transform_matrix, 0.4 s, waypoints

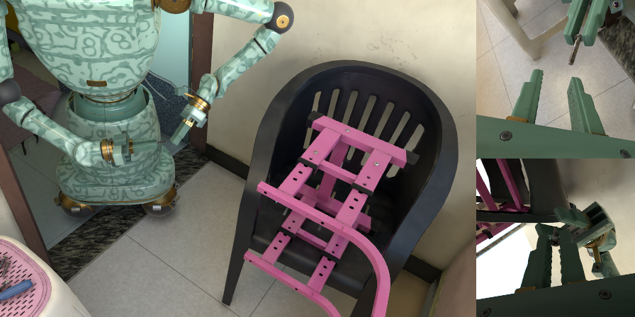R 291 169 566, -8 99 11, -100 -9 2, 11. L 291 240 579, 50 -57 -65, -85 -17 -50, 28. Camera 1250 246 1389, -72 15 -67, 12 99 10
right matrix: -0.027 -0.996 -0.084 0.291 0.113 -0.087 0.990 0.169 -0.993 0.017 0.115 0.566; gripper: 0.011
left matrix: -0.175 -0.848 0.500 0.291 -0.800 -0.174 -0.575 0.240 0.574 -0.500 -0.648 0.579; gripper: 0.028

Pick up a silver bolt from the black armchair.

right matrix: 0.465 -0.885 0.031 0.297 0.086 0.079 0.993 0.132 -0.881 -0.459 0.113 0.569; gripper: 0.008
left matrix: 0.353 -0.612 0.708 0.340 -0.687 -0.683 -0.248 0.300 0.635 -0.399 -0.661 0.540
